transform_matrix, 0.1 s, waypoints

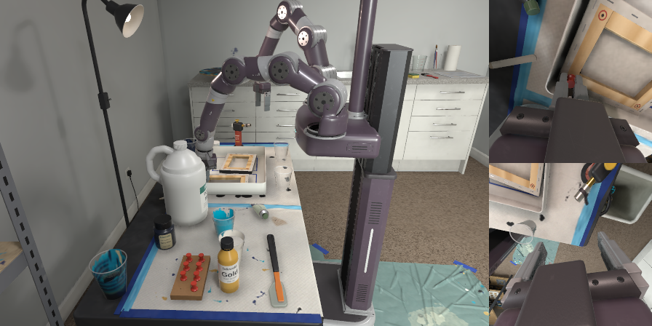R 322 -438 240, 1 -1 -100, 52 -86 1, 94. L 509 59 45, 10 -5 -99, -94 -33 -8, 13. Base. Camera 151 1191 648, 15 -90 -41, -99 -15 -2
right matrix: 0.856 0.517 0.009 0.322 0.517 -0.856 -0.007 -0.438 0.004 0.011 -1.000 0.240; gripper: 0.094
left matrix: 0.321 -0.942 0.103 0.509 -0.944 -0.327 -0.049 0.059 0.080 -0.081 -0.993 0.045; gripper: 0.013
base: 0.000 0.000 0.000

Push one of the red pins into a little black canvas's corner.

right matrix: 0.860 0.511 0.008 0.321 0.511 -0.860 -0.002 -0.438 0.006 0.006 -1.000 0.240
left matrix: 0.323 -0.941 0.104 0.509 -0.943 -0.329 -0.048 0.058 0.080 -0.083 -0.993 0.045; gripper: 0.019
